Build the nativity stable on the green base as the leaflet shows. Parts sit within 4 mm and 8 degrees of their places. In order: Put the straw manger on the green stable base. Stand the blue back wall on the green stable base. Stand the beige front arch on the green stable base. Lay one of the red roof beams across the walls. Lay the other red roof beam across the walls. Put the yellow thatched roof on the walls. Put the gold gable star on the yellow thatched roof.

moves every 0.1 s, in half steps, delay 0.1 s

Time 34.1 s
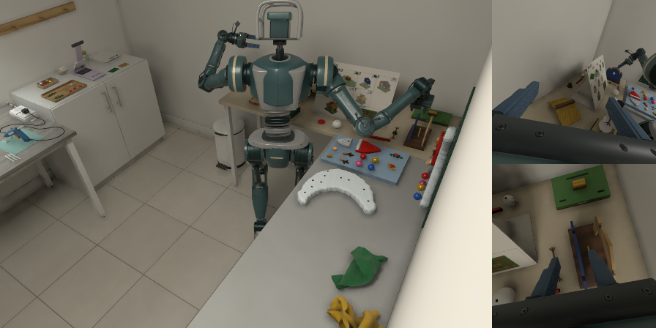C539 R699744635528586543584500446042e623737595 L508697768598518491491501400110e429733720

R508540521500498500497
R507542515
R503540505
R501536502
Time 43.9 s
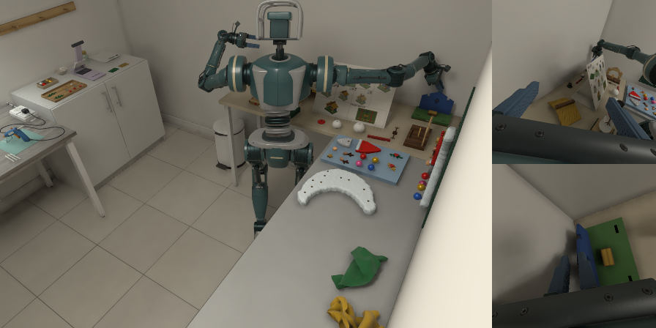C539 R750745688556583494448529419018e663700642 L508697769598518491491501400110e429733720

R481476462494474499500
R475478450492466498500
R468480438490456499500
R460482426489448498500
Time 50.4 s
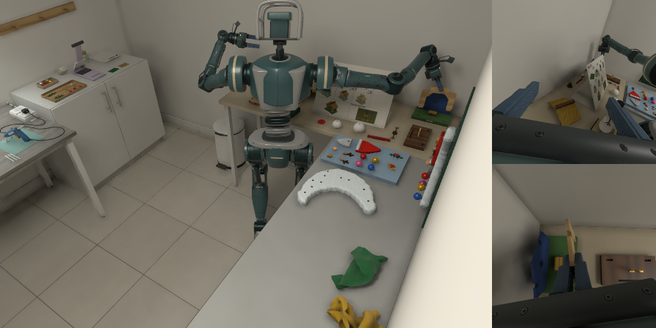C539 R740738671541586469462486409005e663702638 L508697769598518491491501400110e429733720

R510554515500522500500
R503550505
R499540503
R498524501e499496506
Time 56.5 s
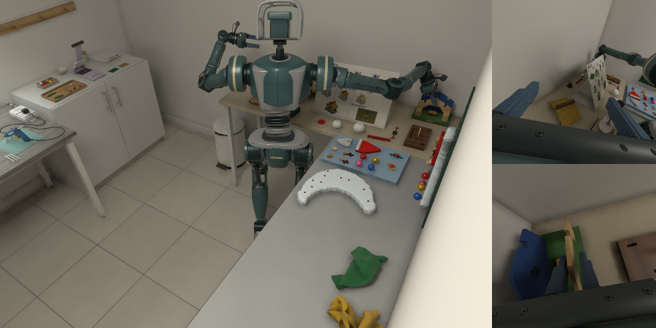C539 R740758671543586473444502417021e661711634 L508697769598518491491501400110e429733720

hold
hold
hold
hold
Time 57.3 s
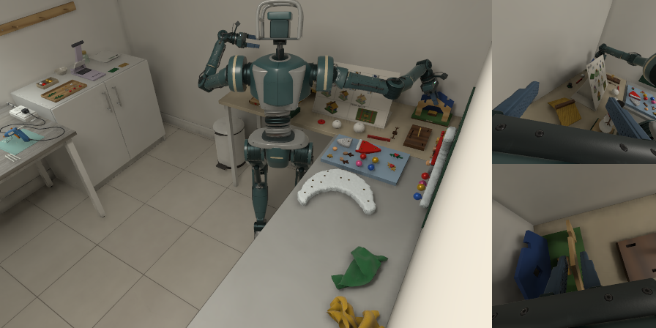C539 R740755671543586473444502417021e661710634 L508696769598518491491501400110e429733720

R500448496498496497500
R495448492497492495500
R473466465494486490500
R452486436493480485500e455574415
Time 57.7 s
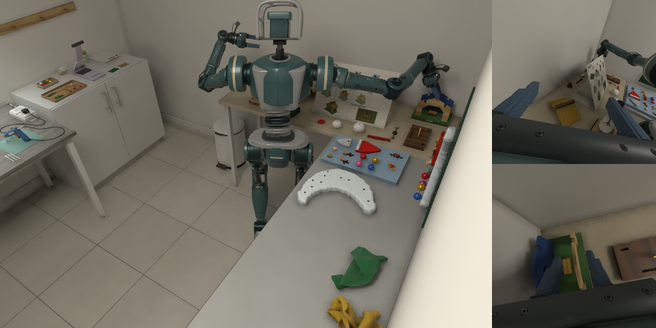C539 R739744670546585474447502415043e661711633 L508697769598518491491501400110e429733720

R443502413491476482500e437576393
R443510413490476480500e426564395
R448534426491476482500
R459554443490476485500
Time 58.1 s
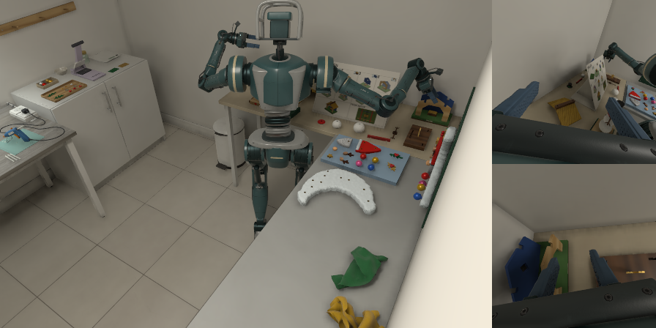C539 R728743655559577477461502408050e649726614 L508696768598518491491501400110e429733720

R472554463492482488500
R482540479495488492500
R492522491
R498508497
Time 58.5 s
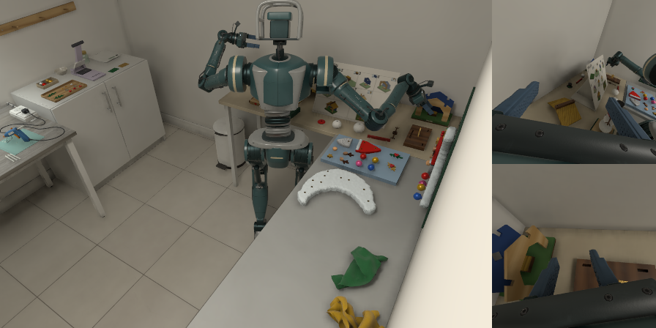C539 R722753646569570482474500403050e635733602 L508696768598518491491501400110e429733720

hold
hold
B500501499
B500504498
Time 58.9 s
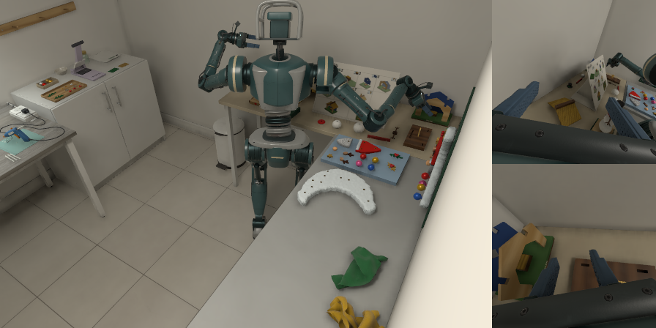C539 R722754646569570482475500403050e634733602 L508697769598518491491501400110e429733720

B501509497
B502513496
B503517494
B504521492
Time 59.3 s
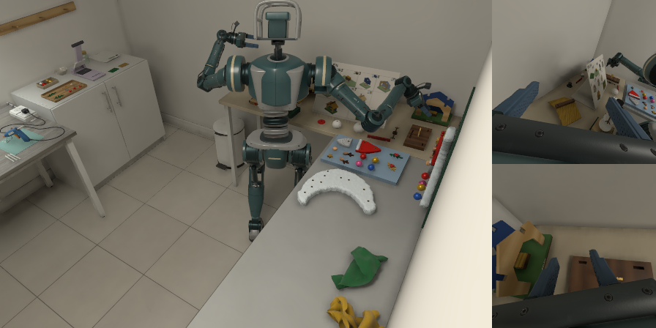C539 R719754645569570481474500403050e631733602 L506696769598518490490501401110e426733722

B505525490
B505528489
B506531488
B506534487
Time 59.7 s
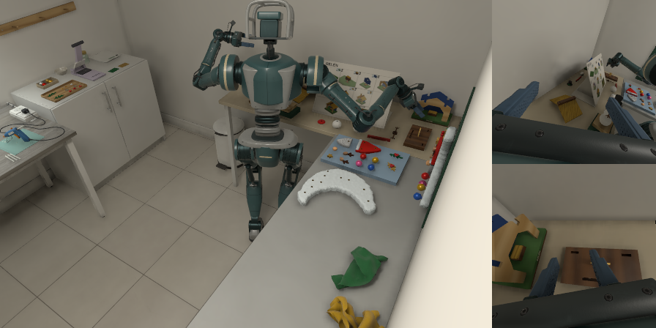C539 R709754644569570479471500404050e620733602 L500697774598518488487501401110e419733728

B507536486
B507538486
B507539485
B507540485
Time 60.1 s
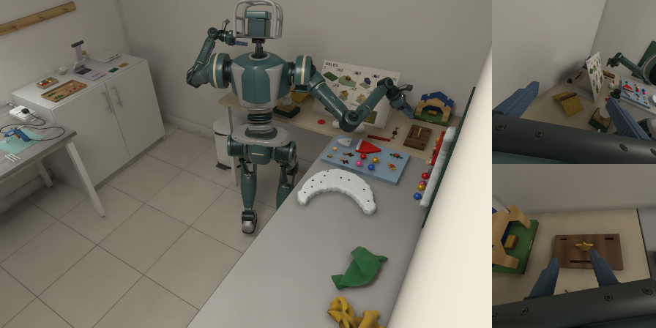C539 R695754642568570477468500405050e605733604 L491697780597518484483501401110e408733737

B507540484
B508539485
B507538485
B507537486
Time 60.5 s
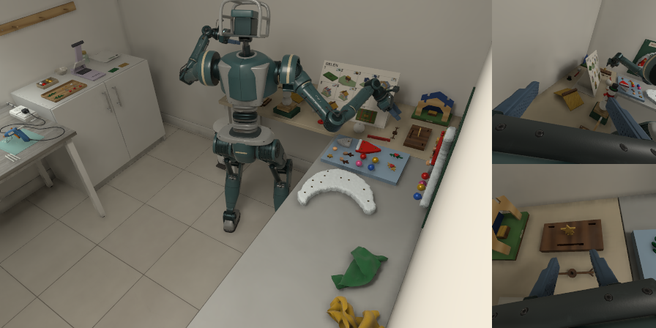C539 R678754640567570474463500407050e586733606 L481696787596518479479501402110e396733748

B506535486
B506533488
B506530489
B505527490
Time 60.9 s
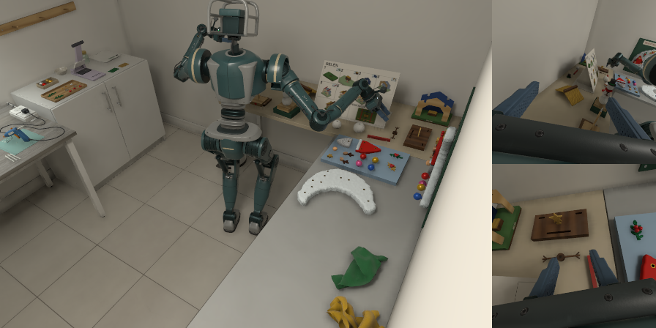C539 R664754639566570471460500408050e571733609 L472697794595518476475501403110e386733758

B504523490
B503520492
B503516494
B502511496
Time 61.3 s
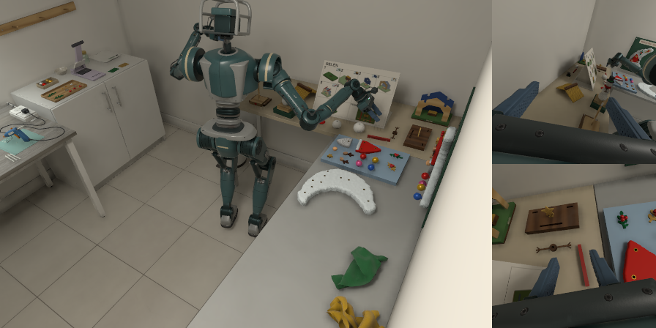C539 R654754639565570469457500410050e560733611 L467696798595518473472501404110e380733766

B502507497
hold
hold
hold
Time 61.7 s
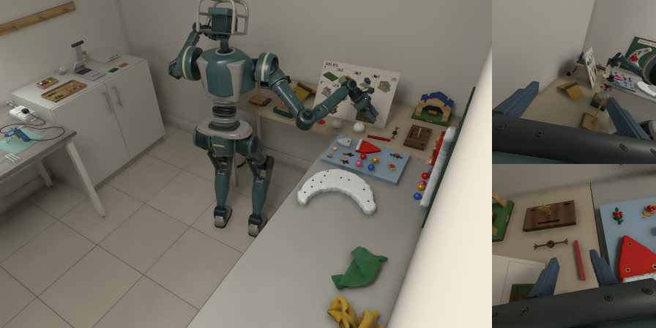C539 R650754639564570469456500410050e556733612 L465697800594518472471501404110e377733768

hold
hold
R502502499500500500486
R507518496503500501500
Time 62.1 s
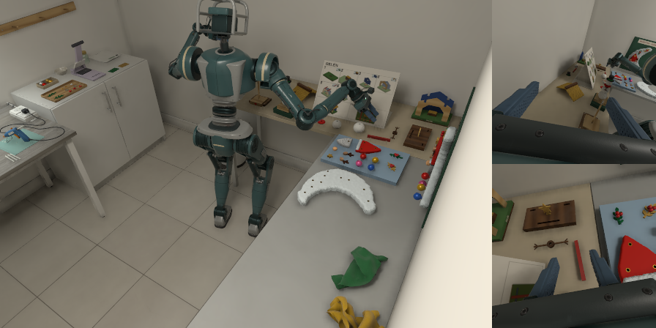C539 R650754639564570469456500410050e556733612 L465697800594518472472501404110e377733768

R515536490504500502500
R524558485508500505500
R530572481510498505500
R527574483509498504500
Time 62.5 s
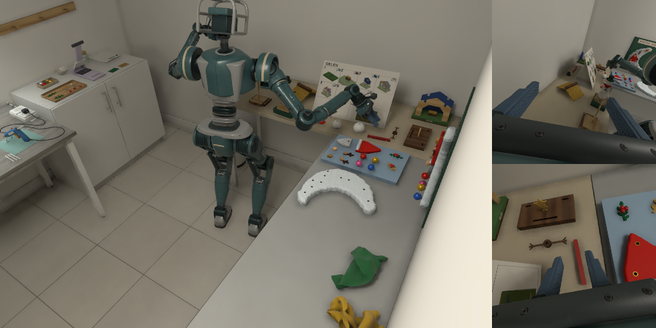C539 R654763636563572472456503410036e556735613 L465697800594518472472501404110e377733768

R520566487507500503490
R511560495
R504552500
R501546502
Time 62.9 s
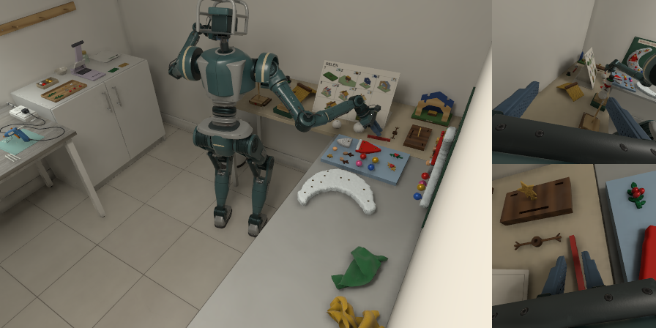C539 R658776634562575475456505410026e556738615 L465697800594518472472501404110e377733768

R501536502
R499522503
hold
hold
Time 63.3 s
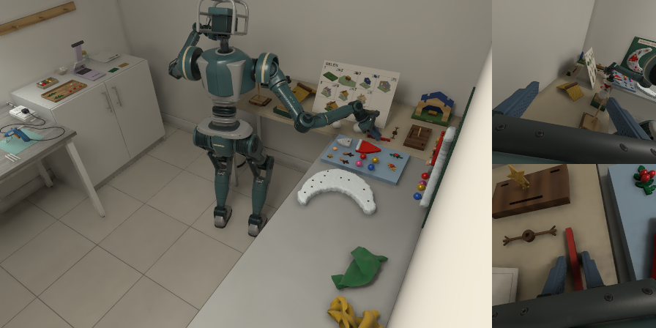C539 R658783634562574475456505410026e556741617 L465697800594518472472501404110e377733768

R500500500500498500474
hold
hold
hold
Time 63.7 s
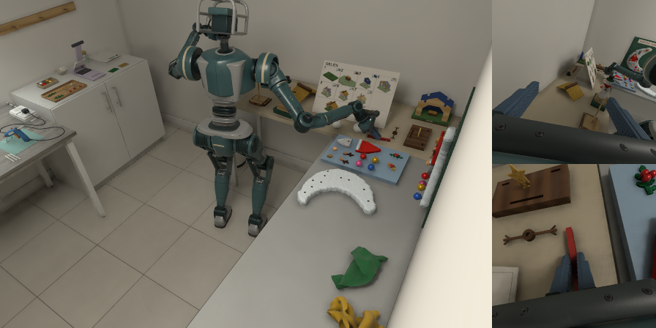C539 R658783635562574475457505410010e556741617 L465697800594518472472501404110e377733768

R500498500
R500486500
R499472498
R499460498
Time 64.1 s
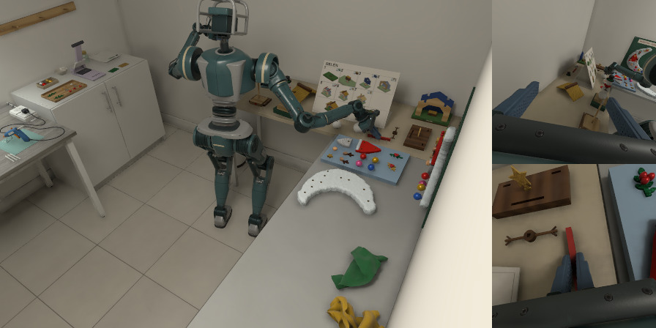C539 R658781635562574475457506410009e556740617 L465697800594518472472501404110e377733768

R500454496
R501450497
R499450498
R499450498
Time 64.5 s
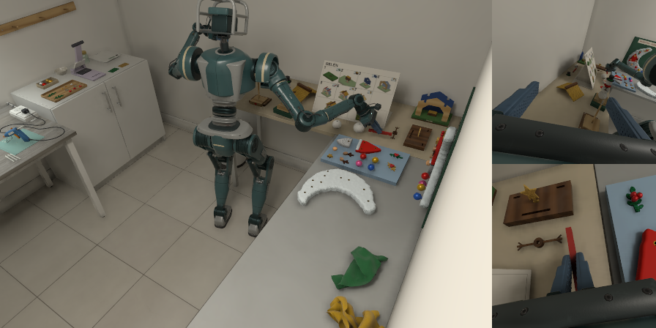C539 R658771634562575475457506410009e556738615 L465697800594518472472501404110e377733768

R498452497
R500452496e506480491
R500452496
R499456498
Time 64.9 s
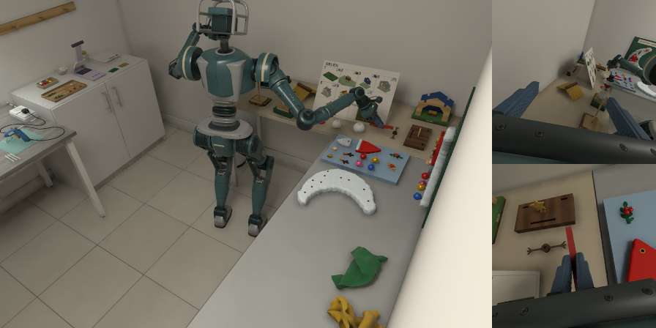C539 R657761633562575475457506410009e557735613 L465696800594518472472501404110e377733768

R500466500
R500482500500502500500
hold
hold
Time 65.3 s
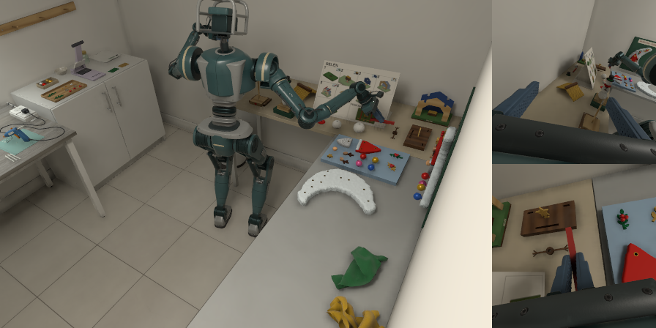C539 R657755633562575475457505410009e559732613 L465697800594518472472501404110e377733768

hold
hold
hold
R502500499
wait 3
R508492512500492500500
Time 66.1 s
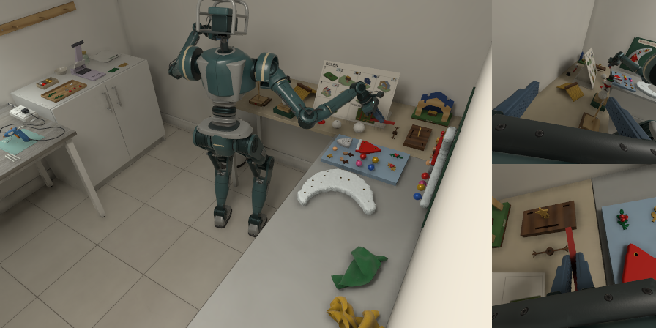C539 R658755633562575475457506410009e559732613 L465697800594518472472501404110e377733768

R517484523500482500500
R526472538499470498500
R535462551499458498500
R541454561497450499500
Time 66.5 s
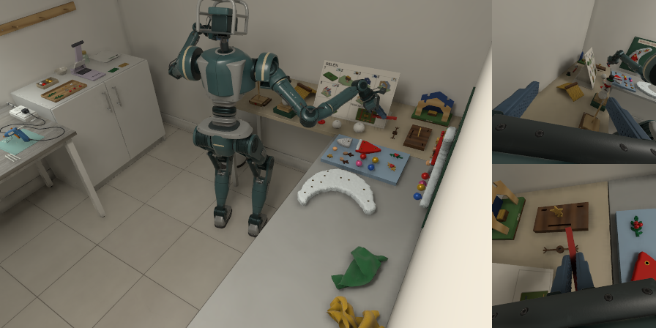C539 R662751639565574484471505404009e561731613 L465697800594518472472501404110e377733768

R543452565497448499500e537482521
R542454563499450498500e538492530
R538458556499454498500
R527468542499466498500
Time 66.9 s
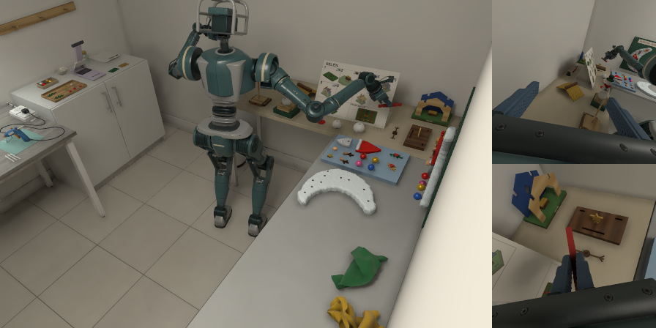C539 R671742652567574508507504400009e568727618 L465697800594518472472501404110e377733768

R515478528499478498500
R509490514499488498500
hold
R500500500
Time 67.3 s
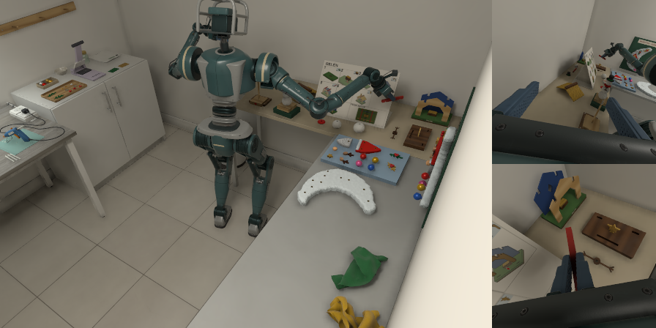C539 R674738657566573517522503402009e572724620 L465697800594518472472501404110e377733768

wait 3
B500499500
B500496501
B499492502
B498487503
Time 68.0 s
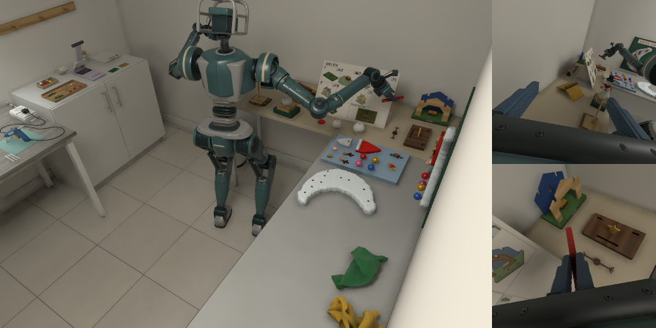C539 R675738657566573517522503402009e573724620 L466697800594518472472501404110e378733768

B498483503
B497479504
B497475505
B497472506
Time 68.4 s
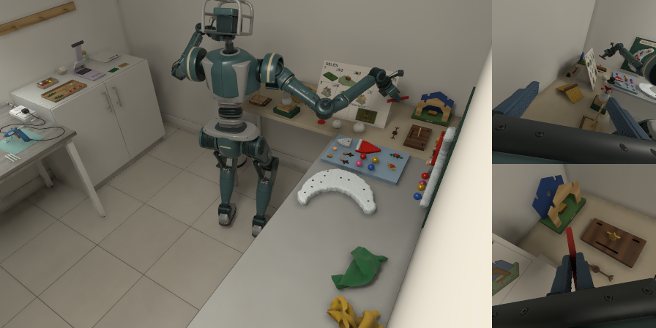C539 R681738656566573518523503403009e579724618 L471697797595518473473501404110e383733764

B497469507
B496466507
B495464507
B495462507
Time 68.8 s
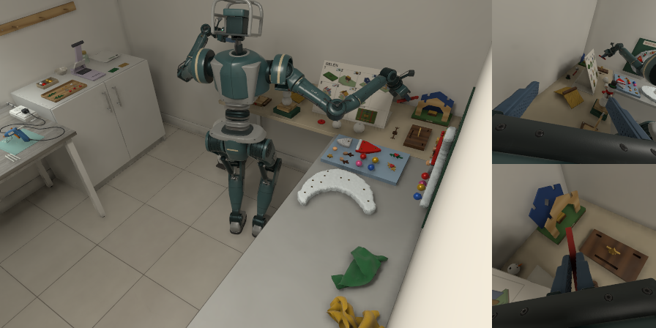C539 R694738654566573519525503403009e592724615 L481697791595518475475501403110e393733757

B496461508
B496460509
B496461509
B495460508
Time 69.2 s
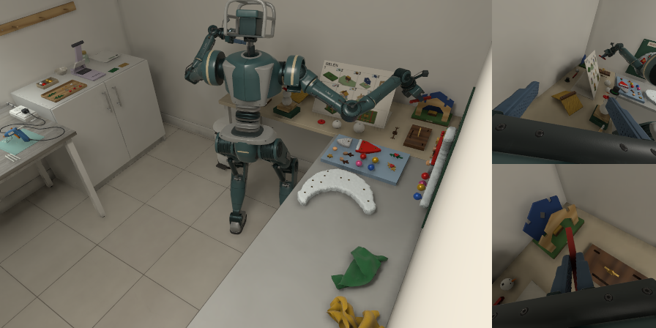C539 R709738652565573520527503404009e608724611 L493697784596518478477501403110e405733748

B495461508
B495462508
B496465507
B496466507
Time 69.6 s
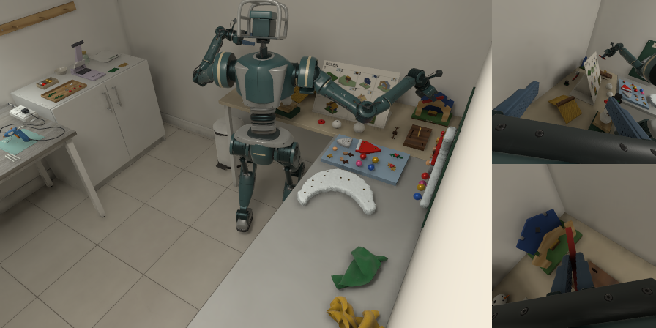C539 R724738651564573522529503404009e624724607 L505697777596518480479501402110e418733739

B497469506
B497472506
B497475505
B497479505
